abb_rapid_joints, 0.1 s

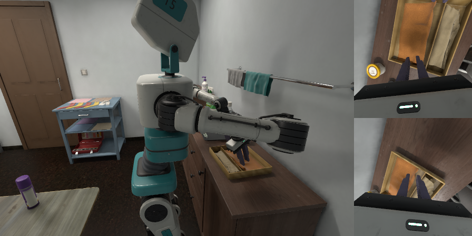R joints 85 30 -106 119 -127 70 -12, 435 -56 79, 37 13 -92, -86 -32 -40, 23. L joints 72 47 -88 116 -118 72 6, 456 139 78, 26 -15 -95, -89 -41 -18, 22. Torso joints 397. Base. Camera -10 -725 588, 14 93 -35, 99 -15 -2
T_ROB_R: MoveAbsJ [85.3,30.0,-106.2,119.4,-126.6,70.2,-11.9], vmax, fine, tool0;
T_ROB_R: g_MoveTo 23.5;
T_ROB_L: MoveAbsJ [72.1,46.7,-87.8,116.1,-117.6,72.1,5.7], vmax, fine, tool0;
T_ROB_L: g_MoveTo 21.5;
Set_torso [396.7];
Set_base [0.0,0.0,0.0];

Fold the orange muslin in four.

T_ROB_R: MoveAbsJ [86.8,28.2,-107.4,119.0,-125.6,70.6,-17.7], vmax, fine, tool0;
T_ROB_L: MoveAbsJ [72.6,43.9,-87.2,112.2,-116.0,74.0,11.2], vmax, fine, tool0;
T_ROB_L: g_MoveTo 24.5;
